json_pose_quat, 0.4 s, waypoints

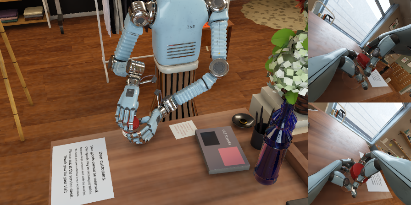R 380 -315 96, -1 0 -100, 90 -43 -1, 72, tips 14 46 128, 25 134 127, 6 136 127, -11 130 122, -28 132 106. L 380 -323 54, -23 -95 -19, -97 24 -1, 81, tips 16 -38 128, 25 -134 128, 7 -136 127, -11 -136 122, -28 -134 106. Camera 1380 -442 988, -77 18 -62, 24 97 -2
{"right": {"position": [0.380, -0.315, 0.096], "rotation": [0.002, -0.844, -0.536, 0.005], "gripper": 0.072, "thumb": [0.014, 0.046, 0.128], "index": [0.025, 0.134, 0.127], "middle": [0.006, 0.136, 0.127], "ring": [-0.011, 0.130, 0.122], "little": [-0.028, 0.132, 0.106]}, "left": {"position": [0.380, -0.323, 0.054], "rotation": [0.498, 0.476, -0.609, 0.394], "gripper": 0.081, "thumb": [0.016, -0.038, 0.128], "index": [0.025, -0.134, 0.128], "middle": [0.007, -0.136, 0.127], "ring": [-0.011, -0.136, 0.122], "little": [-0.028, -0.134, 0.106]}}

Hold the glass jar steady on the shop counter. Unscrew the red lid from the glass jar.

{"right": {"position": [0.380, -0.318, 0.093], "rotation": [0.001, -0.673, -0.740, 0.002], "gripper": 0.058, "thumb": [0.013, 0.060, 0.128], "index": [0.024, 0.121, 0.128], "middle": [0.006, 0.127, 0.127], "ring": [-0.011, 0.126, 0.122]}, "left": {"position": [0.381, -0.323, 0.053], "rotation": [0.502, 0.477, -0.607, 0.389], "gripper": 0.066, "thumb": [0.017, -0.052, 0.129], "index": [0.024, -0.123, 0.128], "middle": [0.006, -0.129, 0.127], "ring": [-0.011, -0.131, 0.122]}}
